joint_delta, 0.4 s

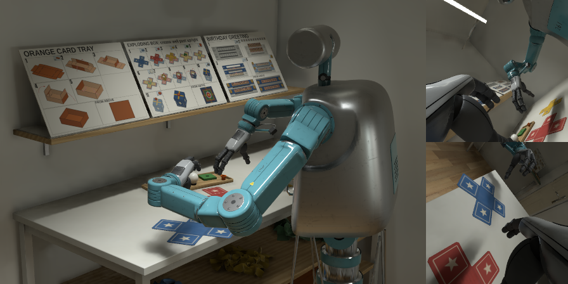R joints 69 60 -69 133 65 -62 3, 410 -163 125, 14 -12 -98, 42 91 -5, 96, tips 15 -28 114, 21 121 115, 4 121 116. L joints 35 47 -34 93 143 -65 -88, 442 137 161, 1 -81 -59, 0 59 -81, 70, tips 16 -4 125, 21 -89 126, 4 -89 125. Torso joints 281. Base. Camera -249 1871 740, 33 -91 -24, -94 -34 1

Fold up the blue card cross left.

R499504500500502503497500t500499499i500500500m500500500 L501499499502498503502501t500501500i500500499m500500500 B501591517
